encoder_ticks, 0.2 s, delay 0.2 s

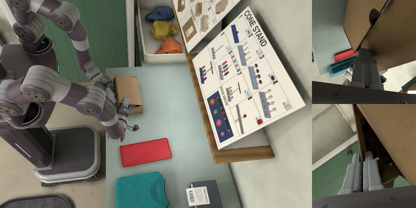R joints 11 53 52 67 -87 -77 -61, 454 -42 102, 26 94 -22, -41 -10 -91, 7. L joints -20 14 84 83 -28 -55 -42, 394 -23 93, 55 -60 -58, 81 21 55, 0. Torso joints 752. Base. Camera 441 -700 1075, 14 53 -83, 99 -15 7
2170,2656,2638,2814,1056,1171,1354,7,1820,2209,3001,2987,1735,1420,1566,0,752,0,0,2048

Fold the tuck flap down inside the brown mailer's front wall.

2176,2683,2653,2787,1062,1155,1275,0,1798,2161,3011,3041,1757,1409,1566,0,752,0,0,2048
